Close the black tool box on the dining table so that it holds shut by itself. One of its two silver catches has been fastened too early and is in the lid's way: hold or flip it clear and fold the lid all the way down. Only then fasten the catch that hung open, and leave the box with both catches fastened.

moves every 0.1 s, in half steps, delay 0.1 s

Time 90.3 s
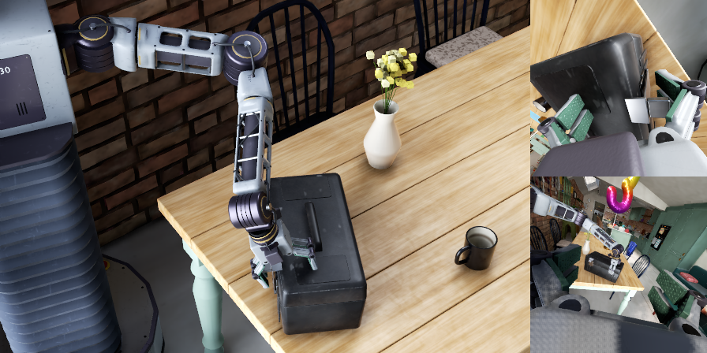C544 R353780513594507533533497406112e260844557 L510869555538593503408538490112e485786651

L499524506499502513500
L494528506498502523500
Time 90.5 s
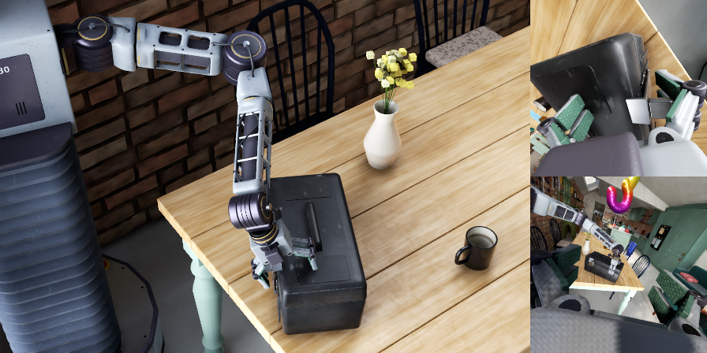C544 R353780513594506533533497406112e260844557 L510869555538592503408538489112e485786650

L491530508498502530500
L489534509497502535500
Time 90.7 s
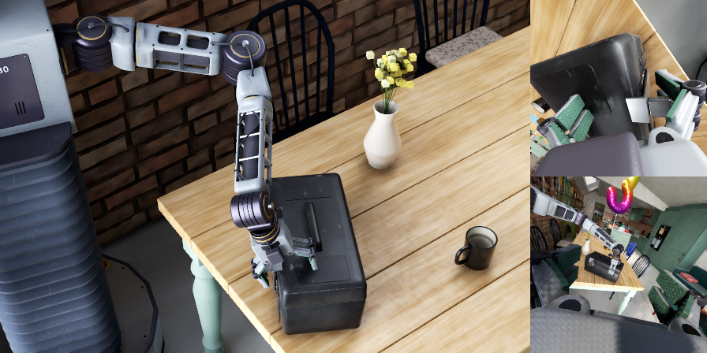C544 R353780513594506533533497406112e260844557 L510868555535593503407536489112e485786650

L489536509497502535500
hold
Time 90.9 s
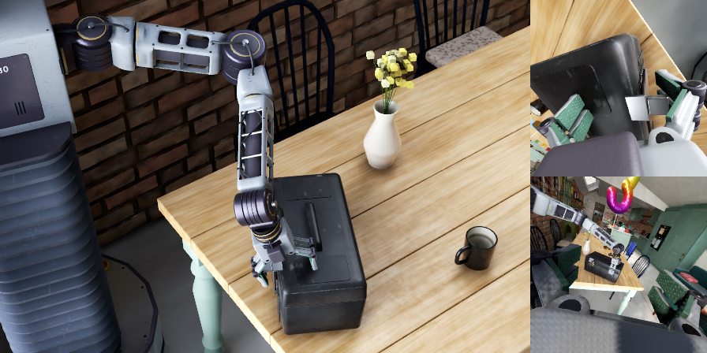C544 R353780513594506533533497406112e260844557 L510868555532595502406532489112e485786651

L492540510
hold
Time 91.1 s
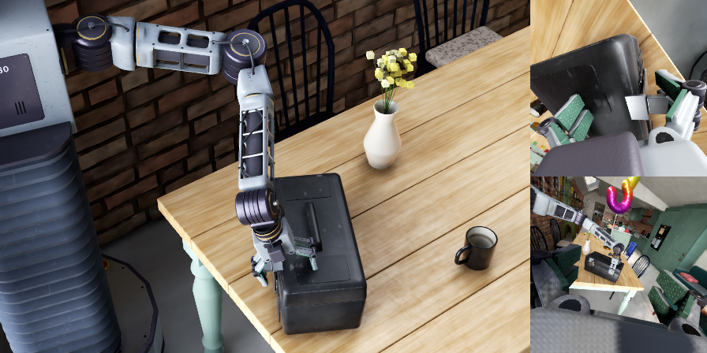C544 R353780513594506533533497406112e260844557 L510868555531595502406531489112e485786651

hold
L492536510497502533500
L492530510497502540500
